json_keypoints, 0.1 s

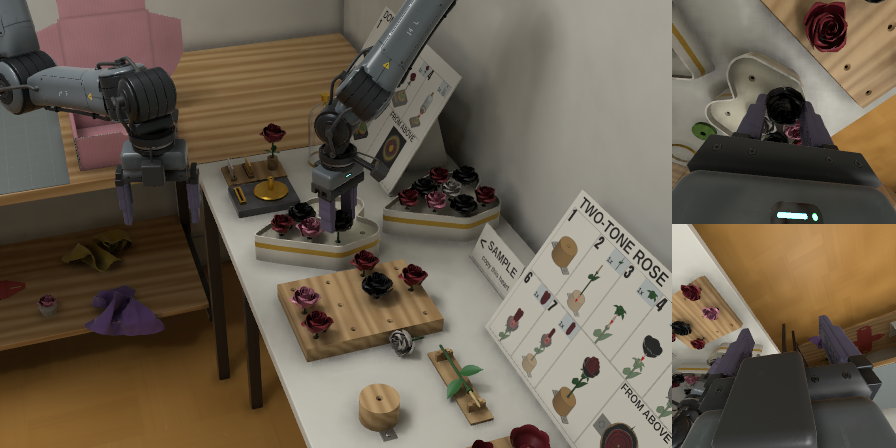R 388 55 261, 0 0 -100, 0 -100 0, 94. L 183 351 100, -1 1 -100, 70 -71 -1, 47. Base. Camera 1568 247 1048, -82 6 -57, 7 100 1
{"right": {"points": [388.3, 54.9, 380.9, 388.3, 111.9, 260.9, 388.3, -2.1, 260.9]}, "left": {"points": [184.1, 349.6, 220.2, 206.9, 327.3, 99.7, 159.7, 374.9, 100.7]}, "base": [0.0, 0.0, 0.000]}

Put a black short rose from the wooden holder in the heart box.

{"right": {"points": [388.2, 54.7, 380.7, 388.2, 111.7, 260.7, 388.1, -2.3, 260.7]}, "left": {"points": [183.1, 349.6, 200.2, 202.5, 330.8, 79.8, 162.1, 371.5, 80.6]}, "base": [-0.1, -0.3, 0.000]}
